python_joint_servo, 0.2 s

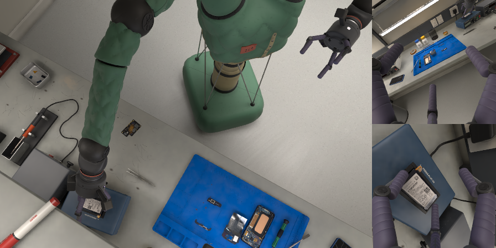R joints 45 45 12 56 -16 11 88, 624 -736 103, 55 -39 -74, 61 -42 67, 88. L joints 11 -7 43 127 108 62 7, 421 25 300, 56 -82 -9, -83 -56 3, 102. Torso joints 233. Camera 723 -457 1025, -30 9 -95, 26 97 1
right.servo_j([0.777, 0.779, 0.209, 0.985, -0.280, 0.199, 1.534])
right.gripper.move(0.088)
left.servo_j([0.197, -0.119, 0.744, 2.217, 1.890, 1.086, 0.126])
left.gripper.move(0.102)
torso.move(0.233)

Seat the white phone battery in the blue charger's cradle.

right.servo_j([0.779, 0.795, 0.203, 0.977, -0.262, 0.195, 1.516])
right.gripper.move(0.082)
